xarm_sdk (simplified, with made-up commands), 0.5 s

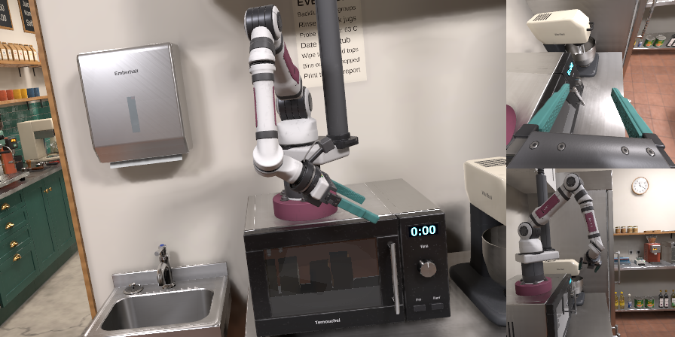R 107 266 1231, -71 41 -57, 61 76 -21, 80. Camera 977 877 1546, -66 -72 -19, -71 69 -12
arm.set_servo_cartesian([106.8, 265.8, 1230.8, -159.8, -52.5, 125.1])
arm.set_gripper_position(850)

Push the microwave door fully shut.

finish()
